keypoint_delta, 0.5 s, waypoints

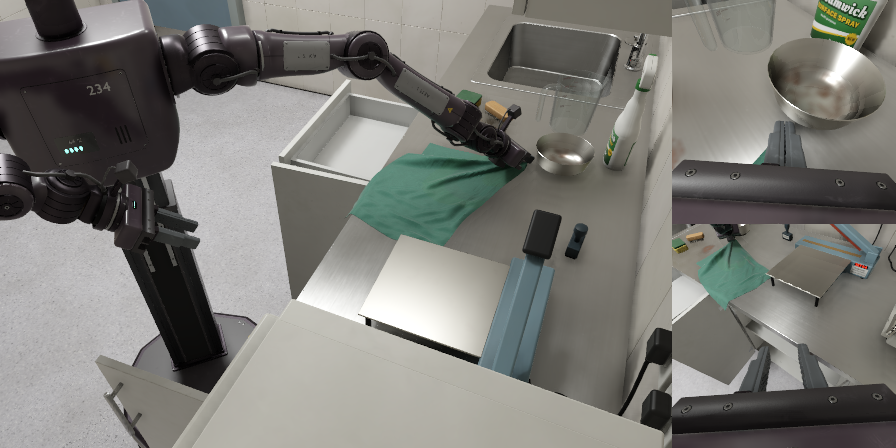R -277 640 658, 76 62 20, 26 0 -97, 32. L 458 857 1123, 75 57 32, 41 -2 -91, 0. Camera 1788, -3 69 72, 100 4 0

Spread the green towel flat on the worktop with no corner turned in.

R500500500 L500500500502500496498500504
